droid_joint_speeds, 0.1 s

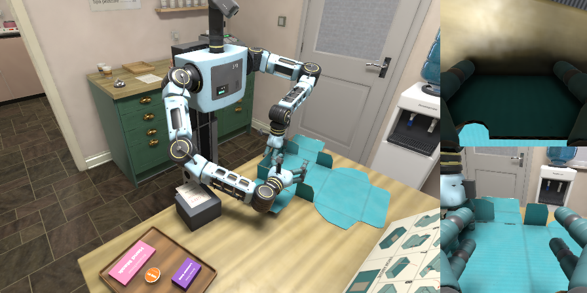R joints 41 32 -49 62 142 -78 -16, 502 -70 112, -12 99 -1, 99 12 9, 79, tips 18 -48 131, 19 48 131, -19 48 131, -19 -50 131. L joints 82 24 -104 109 76 -76 5, 373 29 16, 2 0 -100, -13 99 -1, 77, tips 19 47 131, 19 -46 131, -19 -45 131, -19 47 130. Torso joints 732. Base. Camera 812 -763 663, -58 60 -55, 72 70 -1

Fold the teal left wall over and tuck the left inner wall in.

[0.50, -0.59, -0.01, -1.21, -0.09, -0.21, 0.04, 0.29, 0.000, 0.000, 0.000, 0.000, 0.000, 0.000, 0.000, 0.000, 0.000, 0.000, 0.000, 0.000, 0.01, 0.00, 0.01, 0.01, 0.01, -0.01, 0.00, 0.31, 0.000, 0.000, 0.000, 0.000, 0.000, 0.000, 0.000, 0.000, 0.000, 0.000, 0.000, 0.000, -0.007, 0.000, 0.000, 0.00]
